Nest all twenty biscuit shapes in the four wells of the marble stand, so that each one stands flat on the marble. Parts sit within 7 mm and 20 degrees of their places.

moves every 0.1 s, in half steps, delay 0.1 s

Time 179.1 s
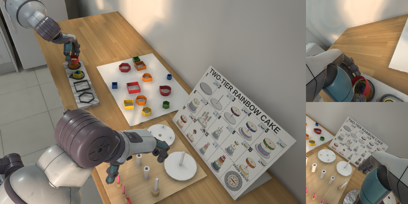C544 R497644340500600500584500554119t521486652i530630654m506630655e411651255 L404691527501600502484502401050t522477653i534407654m509408654e307618565

L497512503
L499512501
L500512500
L501510499
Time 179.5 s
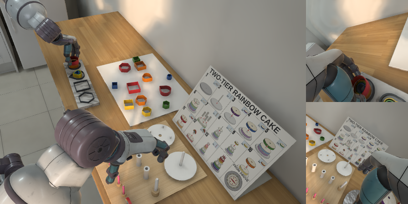C544 R497644340500600500584500554119t521486652i530630654m506630655e411651255 L404694528500600502484502401050t522477653i534407654m509408654e307619566

L501510499
L503512500
L501512501
L500512500
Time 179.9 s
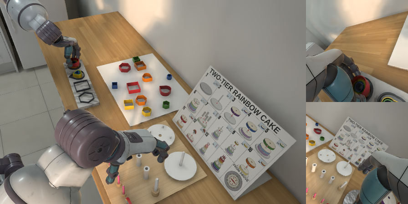C544 R497644340500600500584500554119t521486652i530630654m506630655e411651255 L404696528500600502484502401050t522477653i534407654m509408654e308620566

L500512500t502490499
L500512500
L500510500
L500510500
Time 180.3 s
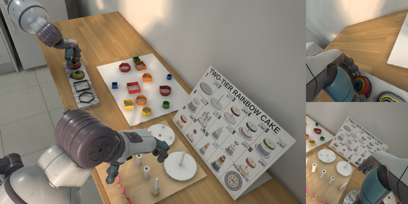C544 R497644340500600500584500554119t521486652i530630654m506630655e411651255 L404699528500600502484502401050t523478653i534407654m509408654e309622566

L500508500
L500500500
hold
hold
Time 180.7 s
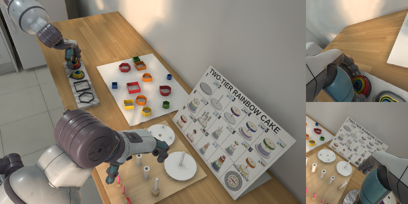C544 R497644340500600500584500554119t521486652i530630654m506630655e411651255 L404699528501600502484502401049t523478653i534407654m509408654e309622567

hold
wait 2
L500502500t500491499i499505500m500503500
Lt500496500i500502500m500501500
Lt500501500i500499500m500499500
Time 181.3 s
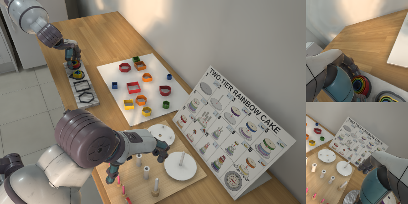C544 R497644340500600500584500554119t521486652i530630654m506630655e411651255 L404699528501600502484502401050t523478653i534407654m509408654e309622567

hold
Li500499500m500499500
Lt500501500i500499500m500499500
Lt500502500i500498500m500497500
L500498500t500506500i500494500m500492500
L500480500t499506500i500494500m500490501
L500462500t499504500m500493501
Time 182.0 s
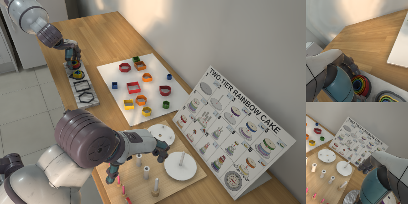C544 R497644340500600500584500554119t521486652i530630654m506630655e411651255 L404699528500600502484502401058t522482653i534403655m509404654e309622567

L507454498t499501500m500499501
L521456495m500501500
L552464491e550470484
L584472486501498501500e583464479
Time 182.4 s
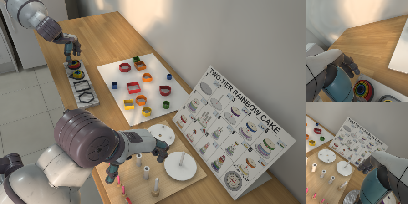C544 R496644340500600500584500554119t521486652i530630654m506630655e411651255 L406690527501600502484502401067t521486653i534399655m509398655e309619566

L611484480e609470471
L626494476e620480465
L632498475e623488459
L632500475500498497500e617496456
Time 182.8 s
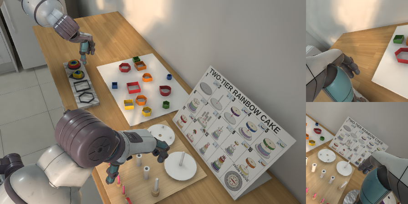C544 R497645340500600500584500554119t521486652i530630654m506630655e411651255 L428686523499600502485502401066t521486653i534399655m509398654e331613559

L632500475e611498451
L632502475e608502445
L632500475e607510441
L631502477e602514437
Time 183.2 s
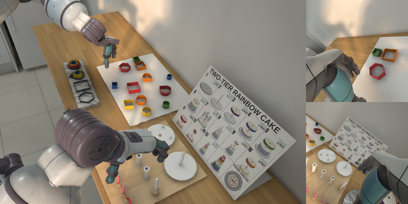C544 R497644340500600500584500554119t521486652i530630654m506630655e411651255 L457686518499600501486501401066t521486653i534399655m509398654e357612548

L631506477503498497500e601518430
L629510478e599526426
L618516479e589530427
L598520482e574530435
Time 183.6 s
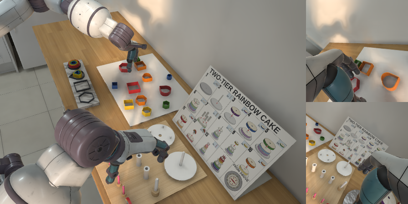C544 R497644340500600500584500554119t521486652i530630654m506630655e411651255 L486687513499600502487502401066t521486653i534399655m509398654e380616533

L570522489501500496500e549524453
L544518494e529518472
L520510499
hold
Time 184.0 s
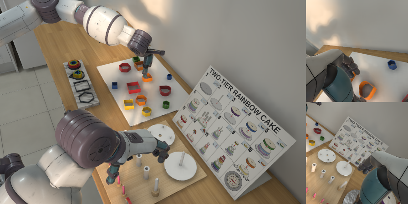C544 R497645340500600500584500554119t521486652i530630654m506630655e411651255 L503692509499600502487502401066t521486653i534399655m509398654e392622521

hold
hold
L499516501500502500500t500498500i500502500m500502500
L497530503500504500500i500501500m500501500
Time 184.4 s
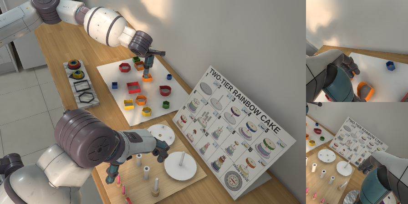C544 R497644340500600500584500554119t521486652i530630654m506630655e411651255 L503692509500600502487502401066t521486653i534399655m509398654e392622521

L497534503500504500500t500494500i499503500m500503500
L499528501t500498500i500501500
L499526499t500497500i500502500
L500524497t500501500i500501500
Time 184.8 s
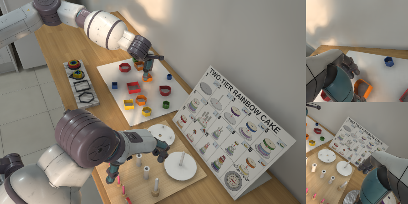C544 R497644340500600500584500554119t521486652i530630654m506630655e411651255 L503698510500600502485502401060t522482653i534401655m509401654e392625523

L500516500
hold
hold
hold
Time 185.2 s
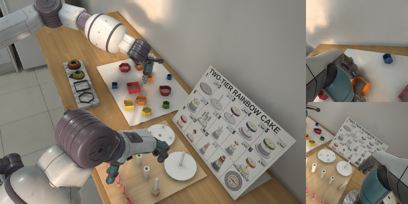C544 R497645340500600500584500554119t521486652i530630654m506630655e411651255 L503702510500600502485502401060t521482653i534402655m509401655e393627523

Lt500498500i500502500m500502500
Lt500495500i500505500m500505500
Lt500492500i500508500m500508500
Lt500490500i500505500
Lt500496500i500505500m500505500
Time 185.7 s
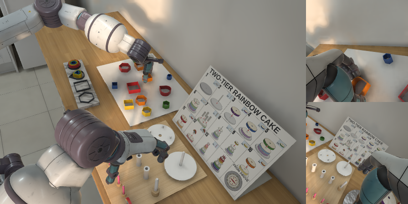C544 R497644340500600500584500554119t521486652i530630654m506630655e411651255 L503702510500600502485502401051t522478653i534407655m509406655e393627523

Lt500501500i500501500m500501500
Lt500498499i500503499m500502499
Lt500493499i500503499m500503499
L500498500t501489498i500504499m500504499
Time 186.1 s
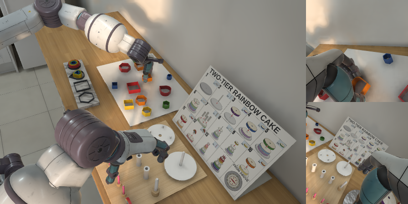C544 R497644340500600500584500554119t521486652i530630654m506630655e411651255 L503702510500600502485502401046t521476653i534410655m509410655e393627523

L500480500e496486499
L500460500500502500500i499505500m500505499e493476499
L499456499500508500500t501491499i499506500m499506499e489474503
L490466499500518500500i499506499e478476518
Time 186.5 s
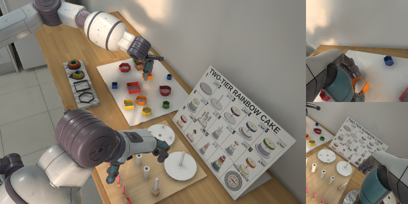C544 R497644340500600500584500554119t521486652i530630654m506630655e411651255 L503699510500600502485502401042t521473653i534411654m509410654e392625523

L473470500500530500500e455470540
L456466500499542499500
L436472501499550499500
L421482500499556499500
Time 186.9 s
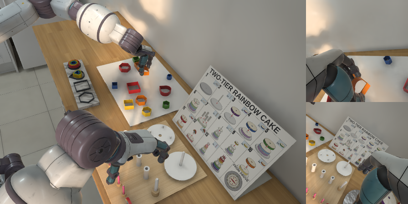C544 R497645340500600500584500554119t521486652i530630654m506630655e411651255 L498690509501600503463503407042t521474653i534412654m508412654e383619531

L415492497499560501500e391488582
L414498499499560501500e392498575
L415498497497560500500e389512572
L414502499497560500500e386518566
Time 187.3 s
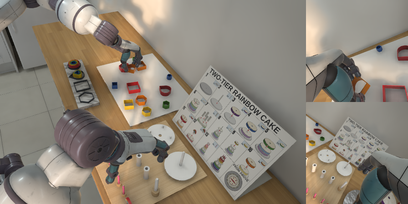C544 R497644340500600500584500554119t521486652i530630654m506630655e410651255 L480688509502600503427504431041t521474653i534412654m508412654e361616548

L415502500497560500500e387524559
L415500500496560502500e389528552
L414500499497560503500e390528545
L415500497499560501500e394530538
